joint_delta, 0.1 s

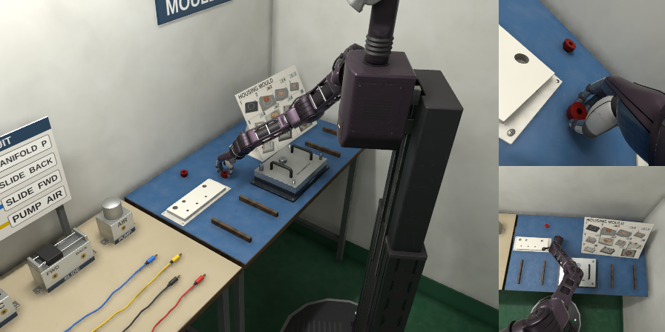R joints 24 35 -44 56 9 -38 67, 508 -344 18, 0 -1 -100, 87 -50 0, 21, tips 14 23 104, 21 58 105, 2 54 104, -8 33 53, -18 33 48. Torso joints 881. Base. Camera 242 1108 1070, 10 -82 -57, -99 -11 0

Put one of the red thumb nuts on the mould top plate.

R495518500536514486490479t505537481i496478492m502482491r500500498l500500498 B500500500
